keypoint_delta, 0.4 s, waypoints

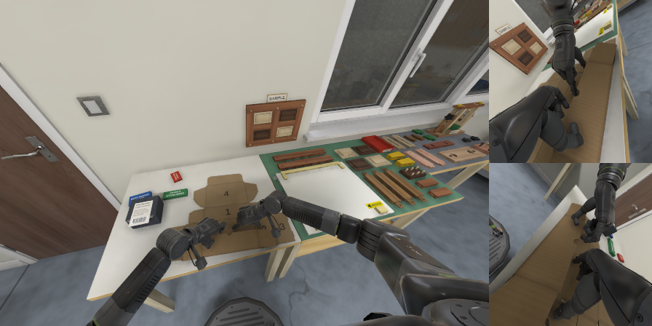R 8 695 356, -2 99 17, -99 0 -13, 69, tips 13 -11 123, 14 104 124, 6 43 74, -10 40 66, -21 39 60. L -114 678 301, 12 98 14, -64 18 -75, 19, tips 20 -23 104, 17 -72 107, 6 -43 75, -10 -40 66, -21 -39 60. Base. Camera 708, 0 66 75, 100 0 0

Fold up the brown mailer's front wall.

R501503506482500496516500500t506504501i504492503m500500500r500500501l500500500 L501502506502499501497501494t490500504i500500500m500500500r501500500l500500499 B501500499
